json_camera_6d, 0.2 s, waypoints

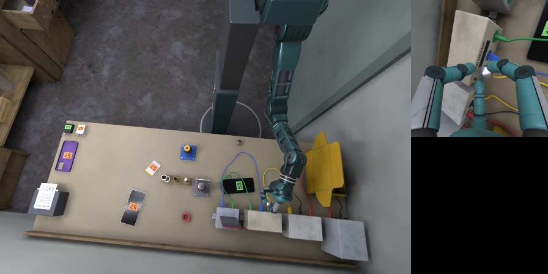R 281 297 885, -20 74 64, 29 -59 76, 25, tips 0 -17 150, 20 11 151, -20 12 151. Base. Camera 1072, 1 -30 -95
{"arm": {"position": [0.281, 0.297, 0.885], "rotation": [-0.937, -0.335, 0.095, 0.287, -0.585, 0.759], "gripper": 0.025, "thumb": [0.000, -0.017, 0.150], "index": [0.020, 0.011, 0.151], "middle": [-0.020, 0.012, 0.151]}, "base": [0.000, 0.000, 0.000]}

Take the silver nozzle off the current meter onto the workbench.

{"arm": {"position": [0.305, 0.274, 0.921], "rotation": [-0.937, -0.336, 0.094, 0.286, -0.587, 0.758], "gripper": 0.010, "thumb": [0.000, -0.018, 0.149], "index": [0.012, 0.007, 0.148], "middle": [-0.012, 0.008, 0.148]}, "base": [0.000, 0.000, 0.000]}
